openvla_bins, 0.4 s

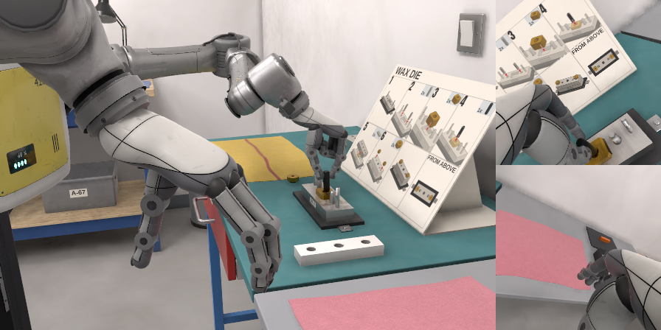R -42 87 472, 4 95 31, 96 5 -28, 104, tips 9 -10 133, 25 112 135, 7 113 135, -11 113 131. L 166 15 1059, 4 95 31, -98 10 -18, 2, tips 16 -37 134, 18 -62 135, 7 -48 68, -11 -46 61. Base. Camera 1278, -4 -95 -31

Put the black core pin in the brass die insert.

128 128 128 128 128 128 255 128 128 128 128 128 128 128 128 128 128 128 128 128 135 130 128 128 128 0 128 128 128 128 128 128 128 128 128 128 128 128 128 128 128
